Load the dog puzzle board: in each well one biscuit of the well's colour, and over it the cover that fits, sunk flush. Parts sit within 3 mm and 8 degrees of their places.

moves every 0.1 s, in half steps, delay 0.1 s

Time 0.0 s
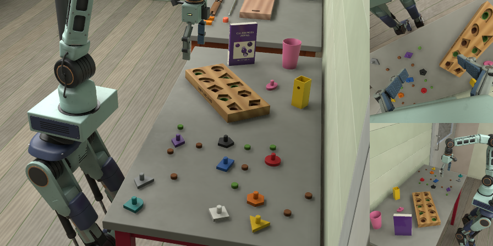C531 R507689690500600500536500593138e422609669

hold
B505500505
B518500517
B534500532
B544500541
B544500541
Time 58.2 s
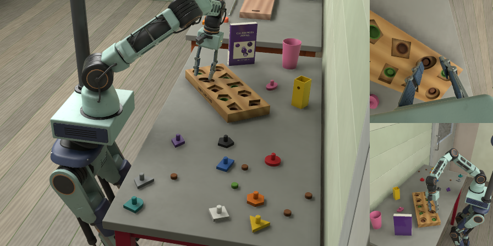C531 R518742757485599501407485534057e498648679

R483498507515500519500
R487500506509500512500
R494512502504500505500
R496522501
R500522500
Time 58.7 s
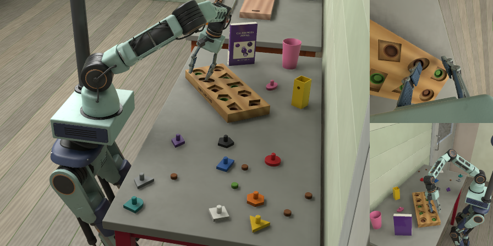C531 R515743759473596510410471533063e502652674

R500516500
R500510500
R500506500
R499504498
hold
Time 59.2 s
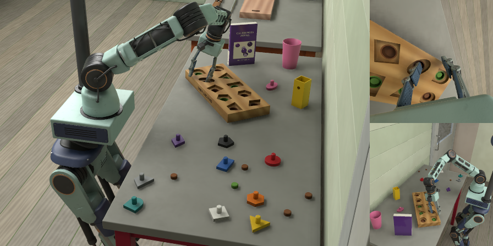C531 R515746759473596510410471533063e503653674

R499502496
R497502497
hold
R499500498
R499490498
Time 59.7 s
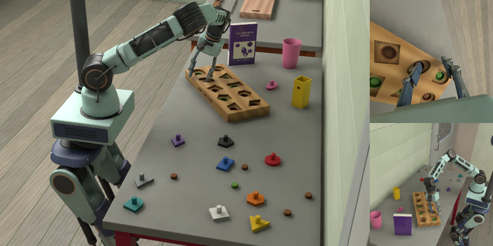C531 R515746758473596510410472533062e502653673

R500478500
R500462500
R500454500e493488491
R500462500e496492493
R500476500e495492497
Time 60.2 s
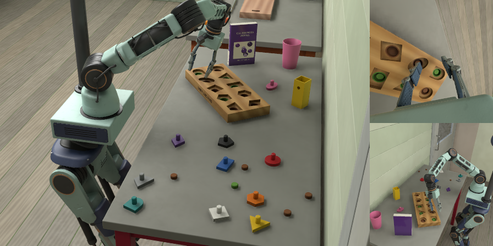C531 R514737758473596510410471533063e501650672

Re496496501
hold
R500500500
hold
R501500498501500502476
R504502484500502500500
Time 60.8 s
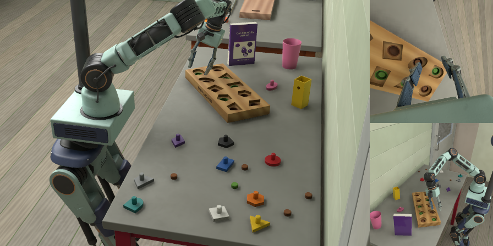C531 R514735758473596510410471533063e500649672

R509502466500504500500
R514502436498506499500
R519502412496510499500
R525504394495514497500
R528504382495516497500e473476418
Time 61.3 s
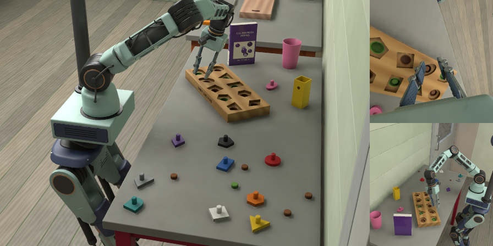C531 R517736745474596510412472537039e498645663

R526504383495516497500e470480421
R527506380493518496500e464478429
R528504382493520496500
R529504380493520496500
R527504380493520496500
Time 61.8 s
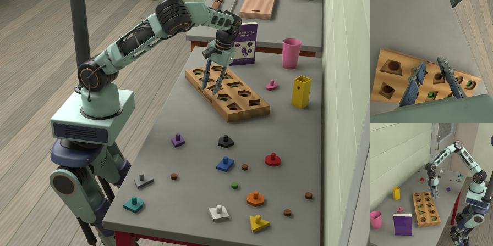C531 R525737713480597509418478553039e488639641

R526504383493520496500
R529504378492522494500e461488455
R528506382492522494500e464492458
R529506380492522494500e465492462
R528504382492520494500e466494468
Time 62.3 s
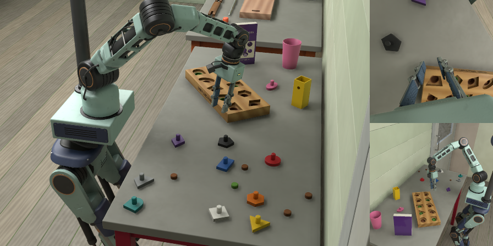C531 R532738680486599507430485570039e476634628

R528504382492520494500e469498469
R527504380494520493500e471502469
R528504382494520493500e475504470
R528504382493518491500e479508470
R528504382493516491500
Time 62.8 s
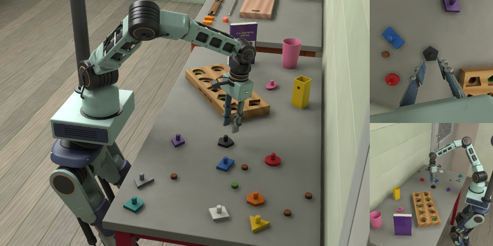C531 R540739646493600504445493583039e468635619

R528504382494516493500
R527506389496514495500
R522510407496510495500
R516514431496506495500
R508516462497504497500
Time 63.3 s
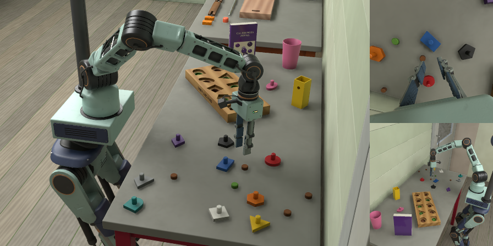C531 R546741616499600501456499590039e466639611

R504510484
Re500506494
hold
hold
hold
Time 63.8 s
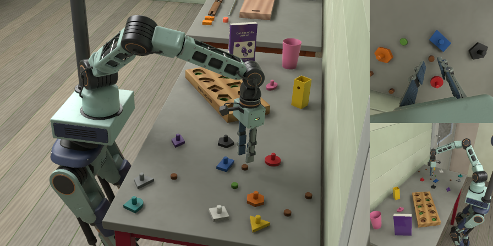C531 R548743611500600500458500591039e466642609

hold
R501512502
R502526501
R502534499
R500536500
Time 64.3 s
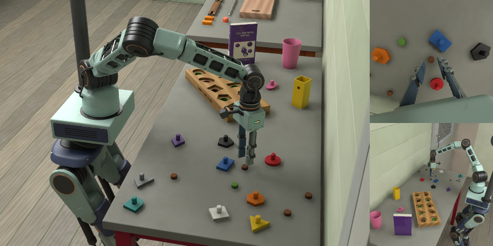C531 R548747611500600500458500591039e467642608

R500528500
R500518500
R500510500
hold
hold
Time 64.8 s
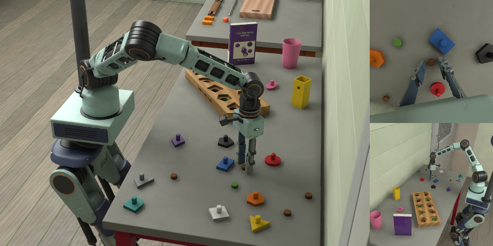C531 R548753611500600500458500591039e469645607

R500500500500500500481
hold
hold
hold
hold
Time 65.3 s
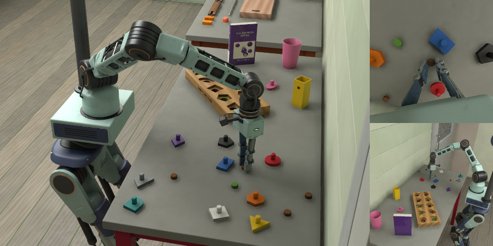C531 R548753611500600500458500591022e469645607

hold
R500484500
R499464504
R498440517
R500428537
R498444575e494468531
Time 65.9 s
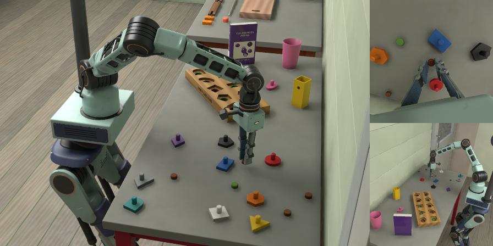C531 R548745613500600500458500591022e467641609

R496472607e506474536
R496492619e517478541
R498498627
R497500625
R497500623
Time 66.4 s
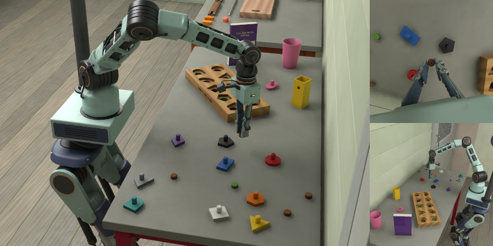C531 R547737640500600499458501591022e469633620

R495500626e531494543
R495500626e533500543
R496500621
R496500621
R496502615
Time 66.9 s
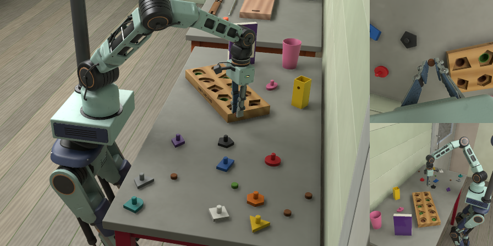C531 R546737675500600499458501591022e477632634

R496506599
R498512569e526514528
R500516537
R500512515
hold
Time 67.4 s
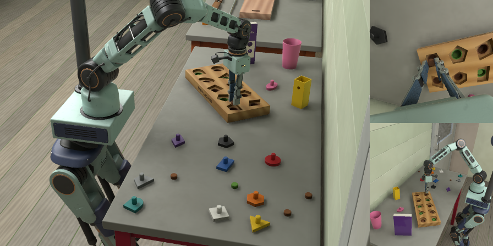C531 R546740697500600499458501591022e485634645

hold
hold
hold
R500506500
R502514499
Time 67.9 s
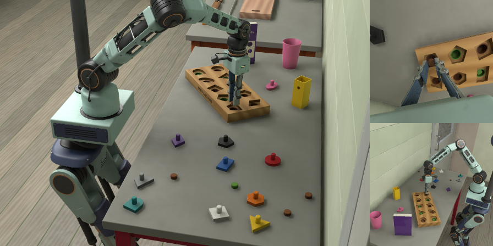C531 R546740698500600500458500591022e485634645

R501518498
R499516498
R500510500
hold
R500502500
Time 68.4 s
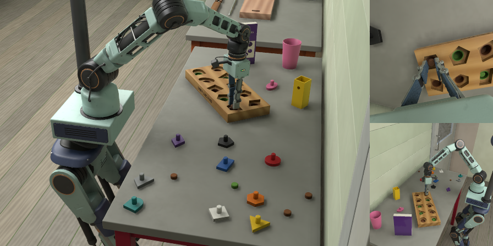C531 R546744698500600500458500591022e487636645

hold
R500500500
hold
R500500500502500499505
R500500500
hold
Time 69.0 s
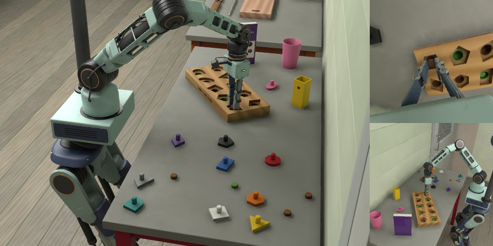C531 R546744698500600500458500591022e487636645

hold
hold
hold
R500488492
R498476478
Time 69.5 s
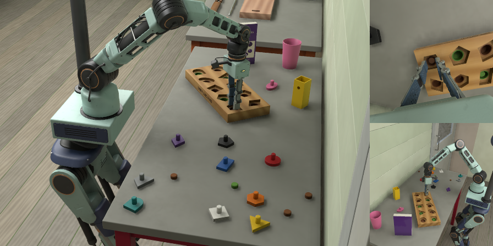C531 R546744698501600501458500591027e486636645

R495478445
R495488412500500500511
R492496388e459490443
R491500378e460494438
R491500376499500502500e460496445
